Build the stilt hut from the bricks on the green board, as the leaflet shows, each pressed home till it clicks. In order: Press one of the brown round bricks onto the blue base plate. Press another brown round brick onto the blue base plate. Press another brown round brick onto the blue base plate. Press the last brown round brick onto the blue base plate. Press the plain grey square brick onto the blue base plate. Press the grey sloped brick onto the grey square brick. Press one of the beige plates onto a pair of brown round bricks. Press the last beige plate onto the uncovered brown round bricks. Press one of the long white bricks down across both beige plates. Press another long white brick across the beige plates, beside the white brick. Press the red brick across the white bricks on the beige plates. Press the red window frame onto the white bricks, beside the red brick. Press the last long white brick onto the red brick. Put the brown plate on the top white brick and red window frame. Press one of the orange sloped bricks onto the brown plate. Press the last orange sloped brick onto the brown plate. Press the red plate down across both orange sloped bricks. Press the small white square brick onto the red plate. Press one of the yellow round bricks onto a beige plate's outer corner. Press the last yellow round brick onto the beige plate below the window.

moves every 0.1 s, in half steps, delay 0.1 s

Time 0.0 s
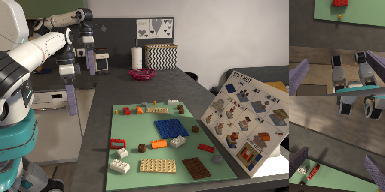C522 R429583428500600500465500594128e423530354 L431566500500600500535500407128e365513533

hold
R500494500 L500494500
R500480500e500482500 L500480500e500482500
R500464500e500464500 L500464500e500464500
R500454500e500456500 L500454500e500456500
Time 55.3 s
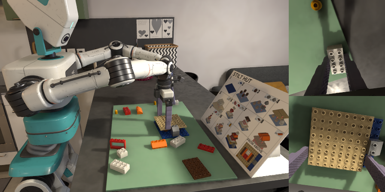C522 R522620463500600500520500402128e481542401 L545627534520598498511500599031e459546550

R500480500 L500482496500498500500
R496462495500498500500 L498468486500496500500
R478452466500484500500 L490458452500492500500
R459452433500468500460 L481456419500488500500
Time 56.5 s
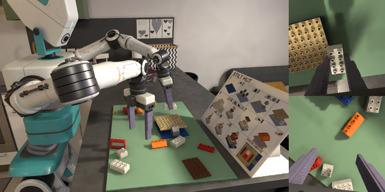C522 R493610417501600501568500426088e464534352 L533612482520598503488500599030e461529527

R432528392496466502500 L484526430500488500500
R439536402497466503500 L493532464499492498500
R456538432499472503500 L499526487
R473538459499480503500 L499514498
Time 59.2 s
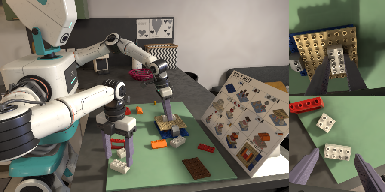C522 R477620392500600500587500451080e440549327 L530619468520598504480500598030e463533514

L502502499
hold
hold
hold
hold
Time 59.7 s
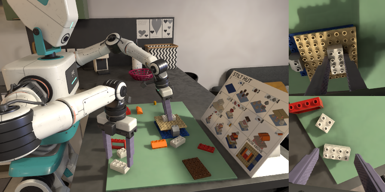C522 R477620392500600500587500451080e440549327 L530619468520598504479500598030e463533514

R500514500 L500502500500500500513
R498528501
R498532501
R500528500500500500460
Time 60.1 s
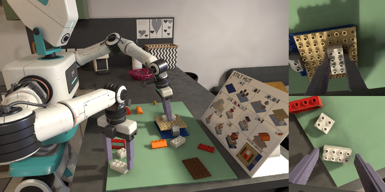C522 R477624392500600500587500451080e440550327 L530619468520598504479500598030e463533514

R500516500500498500460 L500502500
R501506502500498500460
R501502502500500500500
R500500500500502500460
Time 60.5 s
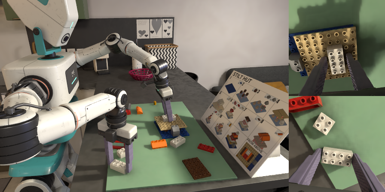C522 R477627392500600500588500452063e441551327 L530619468520598504480500598043e463533514

R500500500500500500490
R500500500500500500490 L500498500
R500500500500500500490 L500482500
L498464501500504500500
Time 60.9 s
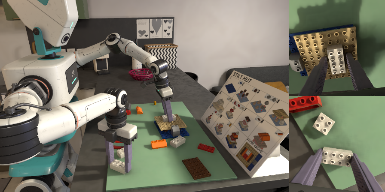C522 R477627392500600500587500451062e441551327 L530619468520598504480500598043e463533514

L491460504500526504500
L480466509499552507500
L466476517500568511500
L454484525502576510536
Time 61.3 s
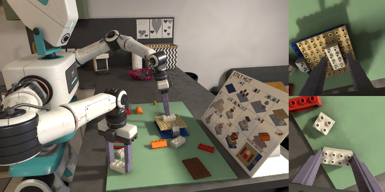C522 R477627392500600500587500452062e441551327 L527611469517598499506500600043e462530519

L446490531503578512500
R500498500 L441494535505578511500
R503484503500498500500e501486502 L440500538507580510500
R509466509500494500500 L439502540507580510500
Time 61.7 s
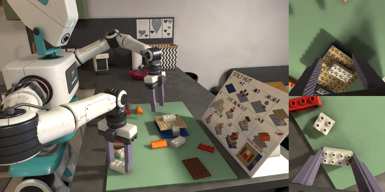C522 R477627392499600500588500452062e441551327 L515609477508600495560499580079e459529533

R525454532500486500500 L437502541509578509500e482498543
R545450557500478500500 L436504544510578507500e480494539
R561452578500474500500 L438506543511578506500
R570458589499474498500 L439508545511578504500
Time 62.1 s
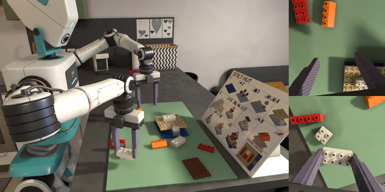C522 R484617401499600500593500463062e448544333 L502609486501600499595499532079e455529543

R575468594499474498500 L441510544512578501500
R576474595502476499500e567470595 L443512543512578501500
R576478595502476499500 L442512541513578499500
R577482595501476497500 L445514540512580497500e469498543
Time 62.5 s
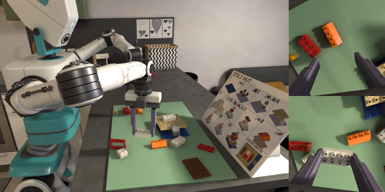C522 R501610422499600499598501481062e465536353 L489612496503600507596499473079e451529553

R578486596501476497500 L449516538509578496500e467502543
R578490596501474497500 L452520535509578496500e466510546
R580496596501474497500 L458524530508576494500e467516543
R578504592501474497500 L469524523506568495500e470518540
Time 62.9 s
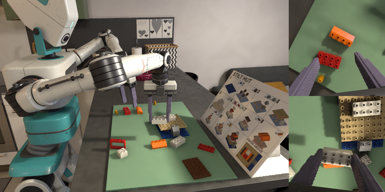C522 R517607443499600499600501501062e477535377 L478616504513599510564499423079e443530564

R570524583501472497500 L480522513505552496500e478516529
R558542566501474497500 L489522505503536497500
R535550535501484497500 L496514502501518497500
R515546509
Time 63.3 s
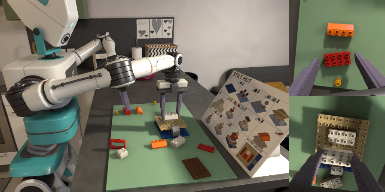C522 R531613459499600500598501520062e481543402 L474620506520598507533500406079e438534570

R505532496
R502518495
hold
hold
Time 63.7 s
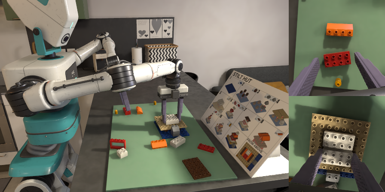C522 R532618459500600500598500520062e482547403 L474620506520598506533499406079e438534571

hold
R499504503
R498504505
R496504506
R496504506
R497506503
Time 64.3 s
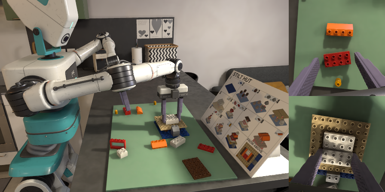C522 R531618460500600500598500520062e482547404 L474620506520598506533499406079e438534571

R498510501
R500516500
R500524500
R500534500
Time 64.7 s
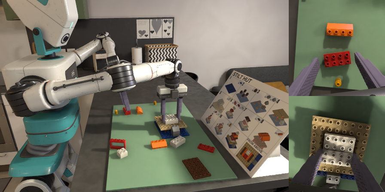C522 R531618460500600500598500520062e482547404 L474620506520598506533499406079e438534571

R500540500
R500536500
R500534500
R500520500
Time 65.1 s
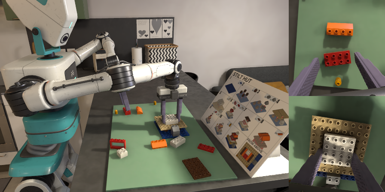C522 R531619460500600500598500520062e482548404 L474620506521598506533499406079e438534571

R500506500
R500502500
hold
hold
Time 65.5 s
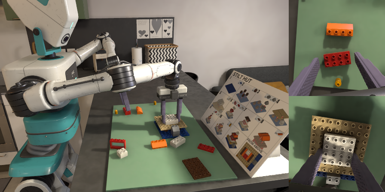C522 R531619460500600500598500520062e482547404 L474620506520598506533499406079e438534571

hold
R500502500500500500514 L502514499
L502526499501502502500
L500530500
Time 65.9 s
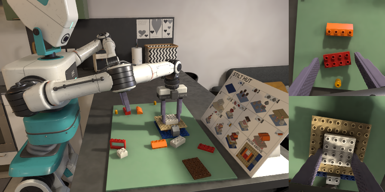C522 R531619460501600500598499520062e482547404 L474622506520598506533499406079e438535571

L501528502501500502460
L500518500500500500460
L500506500500500500460
L500500500500500500460
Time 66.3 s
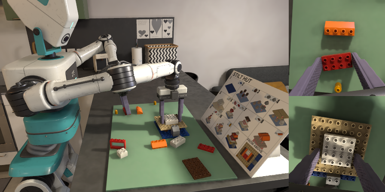C522 R531620460500600500598500520076e482547404 L474627506519598507532500405063e440537570

R500496500 L500500500500500500490
R500484500 L500500500500500500490
R497466497 L500500500500500500490
R477450482500504500500
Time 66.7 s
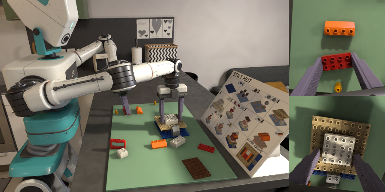C522 R531617460500600500598500520076e482547404 L474627506519598507532500405062e441537570

R455442463500510500500 L500498500
R433450444500514500500 L503484497
R414464431501516502503 L510468493
R405474424499516503500e472464392 L532458479500504500500
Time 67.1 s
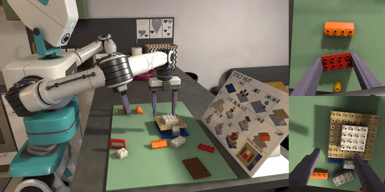C522 R520606452501600500599499513076e480538391 L475624506519598507532500405062e440537570

R404480422499514503500e464468400 L557456461
R404486422499514503500 L577458448502504499500
R403492421499514503500 L589462440502506499500e549482432
R403496421499514503500 L595466438499506498500e549488428
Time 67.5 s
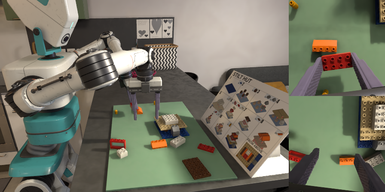C522 R499602435501600500600499502079e472532368 L488615497519598507529501404062e446533562

R404500422499516503500 L597470437499506498500e546496427
R408508427499516503500 L599476436499506498500e546506421
R418518434499514503500 L598482434499504498500e543512415
R441526452499512503500 L598486434499504498500
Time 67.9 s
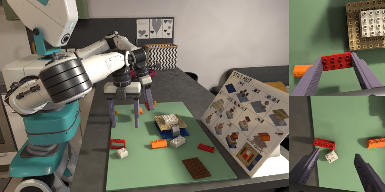C522 R479603420502600500600498491079e460532349 L509609483519598506525501403062e456532545

R465528472499508503500 L599490436500506496500
R484520488 L595502442500506496500
R495508498499502503500 L583512450498506496500
L555522467499504498500
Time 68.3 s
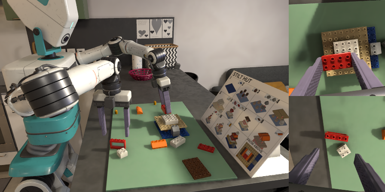C522 R472607414501600500599499486079e455536341 L529608469519598505521501402062e464537523

R500500500 L528528483501502497500
L511524495
L504514500
L501508502
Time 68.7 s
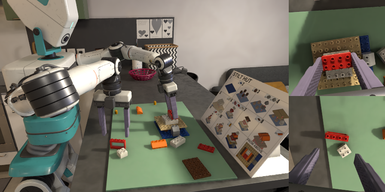C522 R472607414500600500599500485079e455536341 L534613465520598505520500402062e466543513

hold
hold
L502502504
L504504505
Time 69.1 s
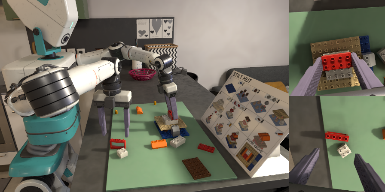C522 R472607414500600500599500485079e455536341 L534613465520598504520500402062e466543514

L504506505
L503508501
L502516504
L503524503
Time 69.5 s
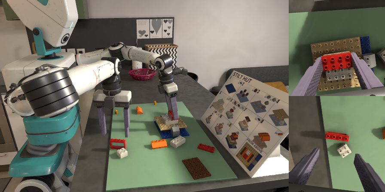C522 R472607414500600500599500485079e455536341 L535613465520598504520500402062e466544514

L503532503
L503540503
hold
L503532503
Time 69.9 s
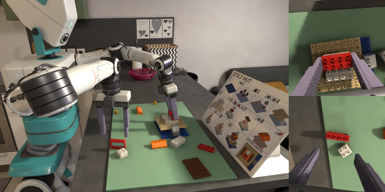C522 R471607414500600500599500485079e455536341 L535614465521598504520500402062e467544513

L503520503
L501506502
L501502502
hold
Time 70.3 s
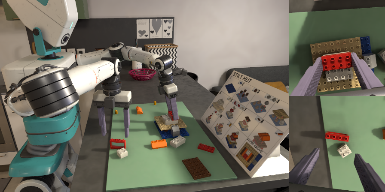C522 R472608414500600500599500485079e455536341 L535614465521598504520500402062e467544514

hold
hold
L501502502500500500514
hold
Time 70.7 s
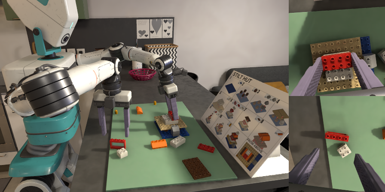C522 R472607414500600500599500485079e455536341 L535614465521598504520500402062e467544514

hold
hold
hold
hold
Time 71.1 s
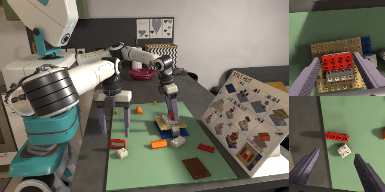C522 R472607414500600500599500485079e455536341 L535614466521598504520500402076e467544514

R500498500 L500496500
R500490504 L500480500
R501486513 L495462504501500502500
R500512529 L473450527498500510500
R501544541 L448448554497502517500
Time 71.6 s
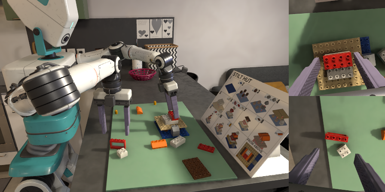C522 R472606415500600500599500485079e456534342 L535610466520598504520500402076e466542514

R501554537 L426460579496504520500
R501544522 L412476592496504521503e469472612
R500524509 L405486597496502521500e462480611
R498508501502502499500 L405492597496502521500
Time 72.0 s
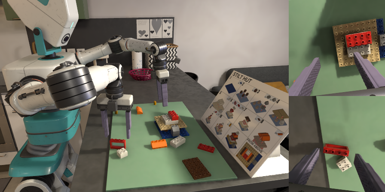C522 R472615422500600499599500485079e463536349 L520601481507600501518500402076e462535533

L407500601496502521500
R500498500 L406506599496502521500
L408514594497504523500
L417522588497504523500e450516570
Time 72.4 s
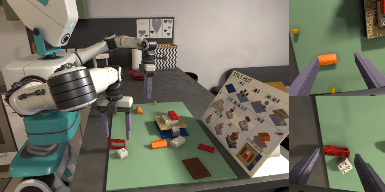C522 R472616423500600500599500484079e463536349 L501601503494600498516499401079e451536556

L438530563497502519500
L464532536499502513500
L483522516
hold
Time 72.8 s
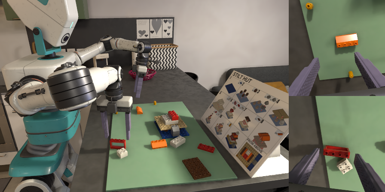C522 R472616423500600500599500484079e463536349 L487606517481598497514499401079e444539568

L498502501501500502500
hold
hold
hold
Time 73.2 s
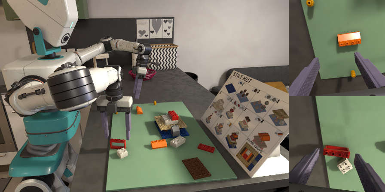C522 R472616423500600500599500484079e463536349 L487607517479598497514500401079e444540568

R501522502
R499544503500498500500e510512509
R498552501e512516508
R498546501500500500460e511516506
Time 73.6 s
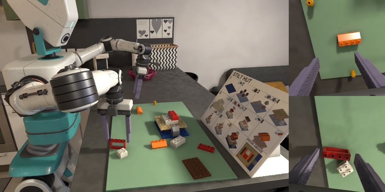C522 R472621423500600500599500485079e464538350 L487607517479598497514500401079e444540568

R498528501500500500460
R500510500500500500460
hold
R500500500500500500460
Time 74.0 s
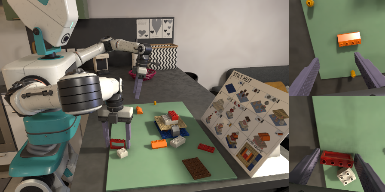C522 R472627423500600500599500485067e466540351 L487607517479598497514500401079e444540568

R500498500500500500490
R500496500500502500490
R503482503500506500490
R512468508500514500500
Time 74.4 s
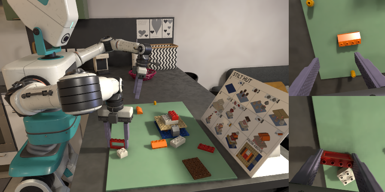C522 R472627423500600500599500485063e466540351 L487607517479598497514500401079e444540568

R536456528500532500500
R564450550500548500500
R584454565500554500500
R594460574500556500500e532476582
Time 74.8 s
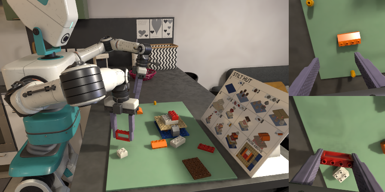C522 R480618429500600500593500463063e468536356 L487607517479598497514500401079e444540568

R598466577500556500500e529478590
R598472577501554497500
R600478578501556497500
R600484578501556497500
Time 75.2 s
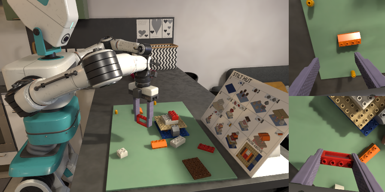C522 R500610445499600500570501428063e475532375 L487607517479598497514500401079e444540568

R597494575500558496500
R587506566498556496500
R559520544501544497500
R531530519501528497500
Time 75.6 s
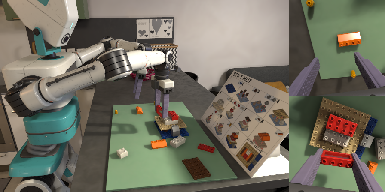C522 R521608461499600500533500406063e479536399 L487607517479598497514500401079e444540568

R512526503501514497500
R503516501
hold
hold
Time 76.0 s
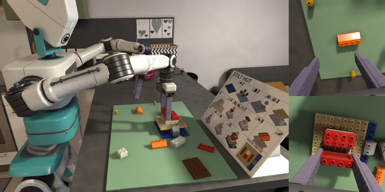C522 R525613463500600501520501402063e480539403 L487607517479598497514500401079e444540568

hold
R499502498
R497504499
hold
R500506500
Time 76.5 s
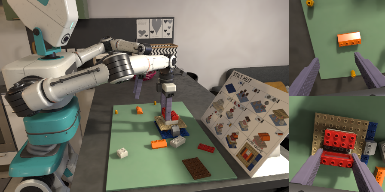C522 R525614463500600501520501402063e480539403 L487607517479598497514500401079e444540568

R500512500
R500516500
R500522500
R499522498
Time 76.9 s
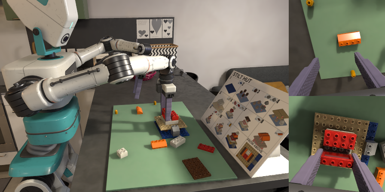C522 R525614463500600501520501402063e480540403 L487607517479598497514500401079e444540568

hold
R500520500
R500512500
R500504500
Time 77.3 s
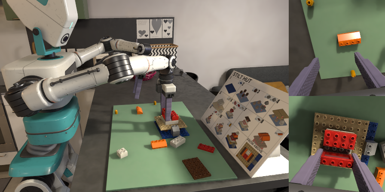C522 R525614463500600500520500402063e480540403 L487607517479598497514500401079e444540568

R499502498500500500500
hold
hold
R500502500500500500513
hold
